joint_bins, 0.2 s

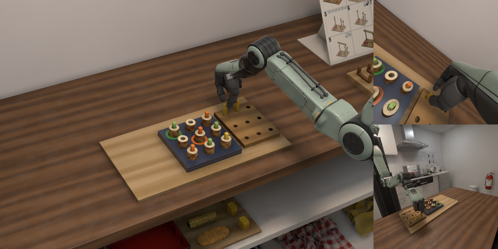R joints -12 11 96 -8 -71 13, 648 108 81, 0 0 -100, 100 -2 0, 6, tips 19 39 149, 21 76 150, 8 53 89, -13 49 79. Torso joints 744. Camera -551 975 1174, 66 -41 -63, -50 -87 3

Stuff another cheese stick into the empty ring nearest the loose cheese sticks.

128 127 124 128 133 129 1 128 131 128 128 126 128 128 128 128 128 128 128 128
